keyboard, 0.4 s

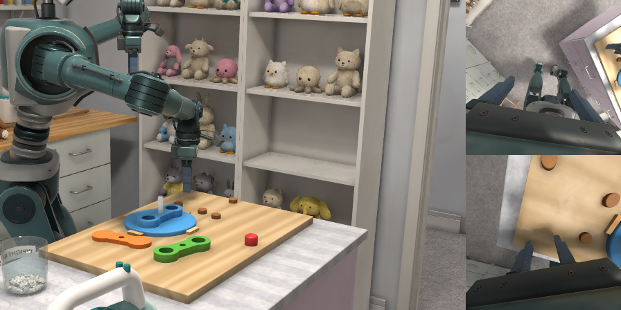R -108 532 1774, 0 100 0, 1 0 -100, 42. L -297 269 2047, 0 100 0, 19 0 -98, 110. Base. Camera 585, 1 24 97, 100 -3 0

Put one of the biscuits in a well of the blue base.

R> a3 f4 s15
